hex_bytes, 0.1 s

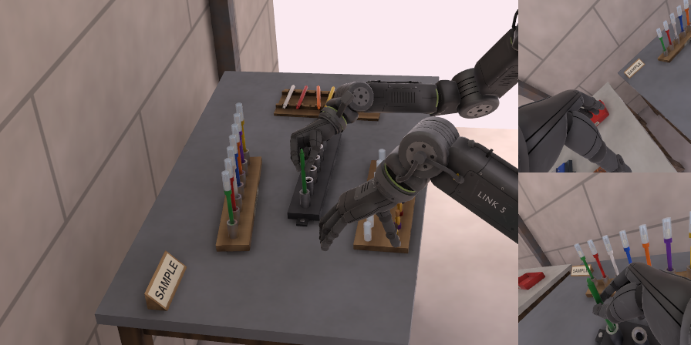R 3 1013 1508, -14 50 -86, -99 -1 15, 0, tips 13 31 105, 13 48 106, 5 37 56, -8 34 50, -18 34 45. L 80 812 1006, 0 100 0, 97 0 -22, 81, tips 13 10 103, 18 -89 104, 3 -90 105, -11 -90 102, -24 -88 86. Base. Camera 1929, -5 56 83, 100 9 0

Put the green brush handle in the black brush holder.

7C4805822800800800FFF800800800800800800800800800800800800800800800800800800800800800000800800800800800800800800800800800800800800800800800800
